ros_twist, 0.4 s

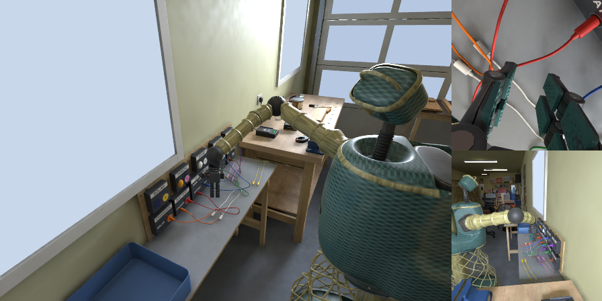R 717 -169 95, 3 2 -100, 34 -94 0, 36. Base. Camera 325 843 942, 27 -84 -48, -96 -29 -2

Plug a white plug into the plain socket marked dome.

twist: {linear: {x: -0.089, y: -0.008, z: 0.015}, angular: {x: -0.02, y: 0.01, z: 1.31}}
gripper: {position: 0.036}
cmd_vel: {linear: {x: 0.000, y: 0.000}, angular: {z: 0.000}}
